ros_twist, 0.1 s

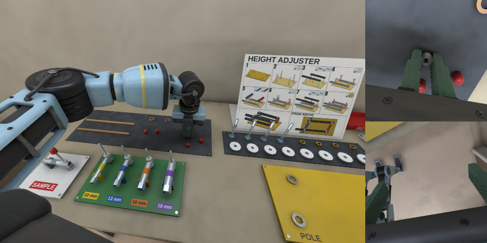R 323 -500 1097, 0 0 -100, 0 -100 0, 110. L 588 125 824, 0 0 -100, 19 -98 0, 15. Base. Head 18 43. Camera 217 26 1241, 70 23 -68, 31 -95 0

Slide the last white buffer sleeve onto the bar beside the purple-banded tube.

right_twist: {linear: {x: 0.000, y: 0.000, z: 0.000}, angular: {x: 0.00, y: 0.00, z: 0.00}}
right_gripper: {position: 0.110}
left_twist: {linear: {x: -0.155, y: 0.014, z: 0.131}, angular: {x: 0.00, y: 0.00, z: 0.00}}
left_gripper: {position: 0.000}
cmd_vel: {linear: {x: 0.000, y: 0.000}, angular: {z: 0.00}}
head: {pan: 0.00, tilt: 0.00}
